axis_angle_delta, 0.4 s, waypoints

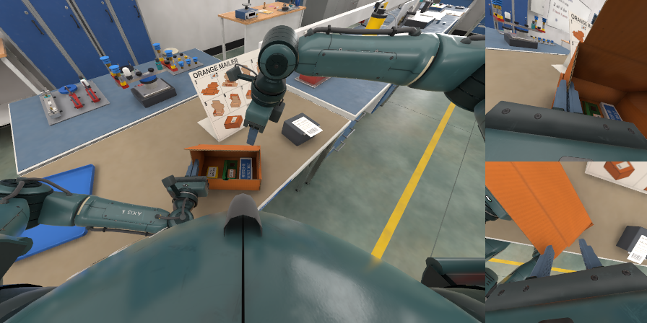R 448 -33 1049, 16 13 -98, 92 -37 10, 49. L 451 164 906, 100 1 -8, 1 -100 6, 2. Base. Head 0 52. Camera 104 0 1361, 62 0 -79, 0 -100 0

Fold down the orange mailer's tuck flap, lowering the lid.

right position: 0.7 4.3 -0.8; rotation: -0.35 0.36 0.86 18.5; gripper: 6.6
left position: 0.1 0.2 -0.2; rotation: -0.01 0.67 0.74 0.8; gripper: 0.0
base: 0.0 0.0 0.0
